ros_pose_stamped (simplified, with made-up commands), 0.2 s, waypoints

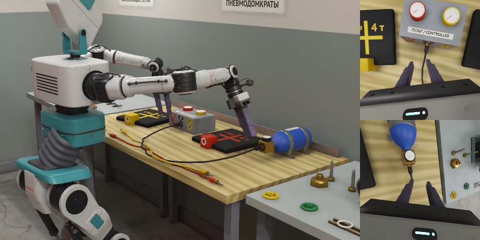R 522 -559 132, 10 -40 -91, -41 -85 32, 44. L 590 40 101, 26 5 -96, 19 -98 1, 44. Base. Camera -1044 -1821 708, 66 71 -25, 73 -68 0
right_pose: {position: {x: 0.5217, y: -0.5587, z: 0.1324}, orientation: {x: 0.958, y: -0.195, z: 0.093, w: 0.188}}
right_gripper: {position: 0.0442}
left_pose: {position: {x: 0.5901, y: 0.0399, z: 0.1012}, orientation: {x: -0.986, y: -0.096, z: -0.135, w: 0.010}}
left_gripper: {position: 0.0442}
base: {forward: 0.0000, left: 0.0000, turn_left: 0.000}

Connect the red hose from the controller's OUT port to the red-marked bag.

right_pose: {position: {x: 0.4670, y: -0.5658, z: 0.1427}, orientation: {x: 0.928, y: -0.323, z: 0.079, w: 0.168}}
left_pose: {position: {x: 0.5409, y: 0.0608, z: 0.1109}, orientation: {x: -0.966, y: -0.226, z: -0.126, w: 0.029}}
